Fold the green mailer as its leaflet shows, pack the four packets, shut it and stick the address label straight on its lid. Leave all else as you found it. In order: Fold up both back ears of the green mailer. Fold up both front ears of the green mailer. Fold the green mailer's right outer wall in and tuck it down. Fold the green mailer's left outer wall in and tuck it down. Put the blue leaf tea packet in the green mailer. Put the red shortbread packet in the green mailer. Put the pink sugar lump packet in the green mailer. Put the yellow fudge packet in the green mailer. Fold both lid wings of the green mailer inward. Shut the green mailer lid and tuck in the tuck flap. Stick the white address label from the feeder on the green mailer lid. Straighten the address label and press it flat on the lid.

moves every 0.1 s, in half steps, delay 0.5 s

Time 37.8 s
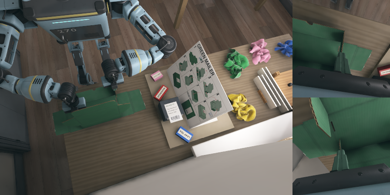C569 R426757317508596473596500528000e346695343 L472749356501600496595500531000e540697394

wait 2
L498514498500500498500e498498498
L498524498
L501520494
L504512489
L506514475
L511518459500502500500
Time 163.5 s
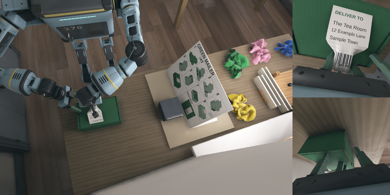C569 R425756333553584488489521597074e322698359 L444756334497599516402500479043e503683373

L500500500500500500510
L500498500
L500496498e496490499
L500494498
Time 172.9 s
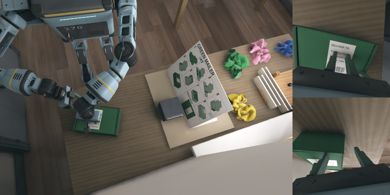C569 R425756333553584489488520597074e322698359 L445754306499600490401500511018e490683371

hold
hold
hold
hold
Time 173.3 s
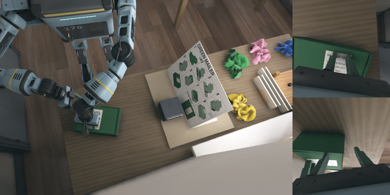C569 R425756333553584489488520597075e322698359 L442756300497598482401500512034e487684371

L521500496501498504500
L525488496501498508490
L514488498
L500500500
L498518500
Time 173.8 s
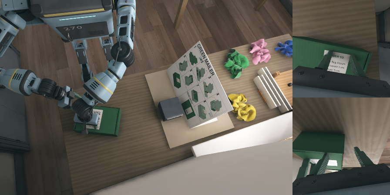C569 R425756333554584489488520597075e322698359 L442756301497598482401500512051e487684371

L500526498500500498500
L500516498500500490500
L500512500501500484500
L500498510506500489500
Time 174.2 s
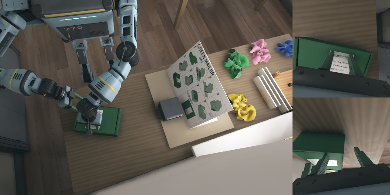C569 R425756333553584489488520597075e322698359 L445754300494598482401496511041e492683371

L502486523513500494500
L506490538523500496500
L506506548529498497500
L502524533521498497500
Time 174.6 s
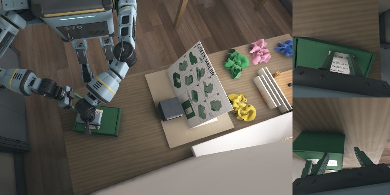C569 R425756333553584489488520597075e322698359 L445756300499598482401501511041e490684371

L500528510508500501500
L500516500502500511500e510504502
L500512502504500515500e524502502
L501496508502500511500
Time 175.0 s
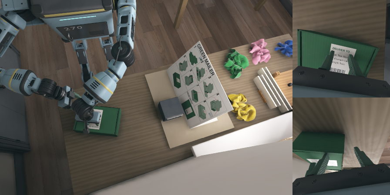C569 R425756333553584489488520597075e322698359 L446754307504600494401505511041e487683371

L501486518
L503488529
L504502535
L504520523
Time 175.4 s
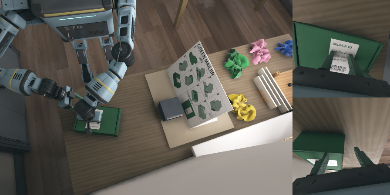C569 R425756333553584489488520597075e322698359 L446756309499600500401499510041e488685371

L501528506
L498518500500500490500
L500512502501500484500
L501498508502502488500
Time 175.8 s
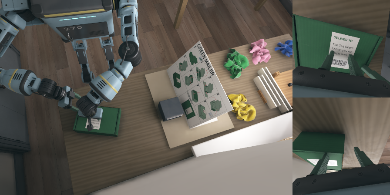C569 R425756333553584489488520597075e322698359 L446755314496600501401496510041e495683371

L501484518
L503488531e526478502
L504504535
L502522523
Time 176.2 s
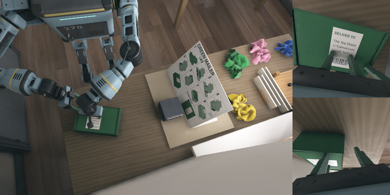C569 R425756333553584489488520597075e322698359 L447757316502600500401502510041e497683372

L501526506
L500516500501500504500
L500514500501500506500
hold
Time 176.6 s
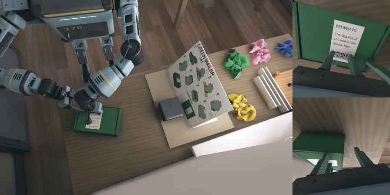C569 R425756333553584489488520597075e322698359 L447755321505600500401505511041e498680372

hold
R498498502 L500500500
R495482505 L502484502
R488460524 L517462519
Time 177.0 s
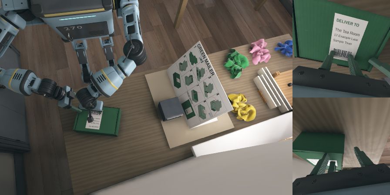C569 R425756333553584489488520597075e322698359 L447757323502600500401502511041e501681372

R478446547502502500511 L532446540500500500540
R474444556 L538442549500500500540e564454519
R472444556 L540444552502500500534e557452520
R472444554 L538446549
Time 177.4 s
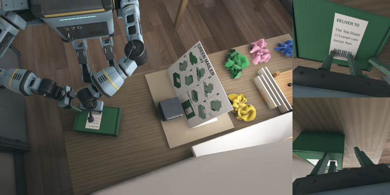C569 R425756334553584490488519597074e322698359 L448756323501600500401501511041e503681372

R475450552 L537450545
R484468534500498500500 L524466528
hold
hold
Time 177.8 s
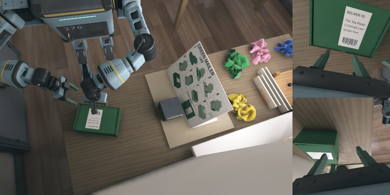C569 R420744343552585490489518598085e316693362 L454745332501600500401501511073e513674375

hold
hold
hold
R502500500 L500500502
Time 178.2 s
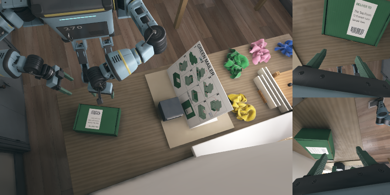C569 R415735352552585490489519598085e309688366 L460736340501600500401501511085e523666380

L500500502
R502500500
hold
hold
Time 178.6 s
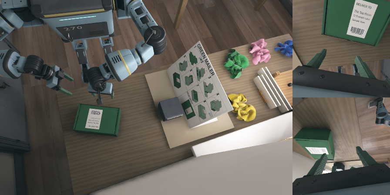C569 R415735352552585490488518598085e309688366 L460736339501600501401501511085e523666380

hold
hold
hold
hold
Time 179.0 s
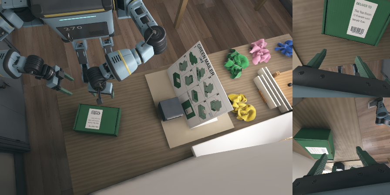C569 R416735352552585490488518598085e310688366 L460736340501600501401501511085e523666380

hold
hold
hold
hold
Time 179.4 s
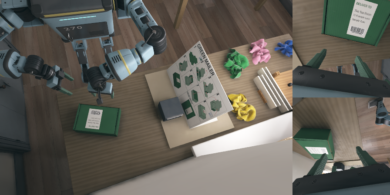C569 R416735352552585490488518598085e310688365 L460736340501600501401501511085e523666380

hold
hold
hold
hold
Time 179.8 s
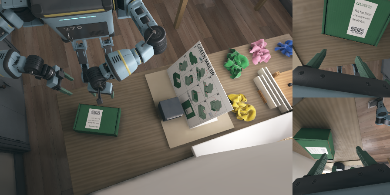C569 R416735352552585490488518598085e310688365 L460736340501600501401501511085e523666380

done
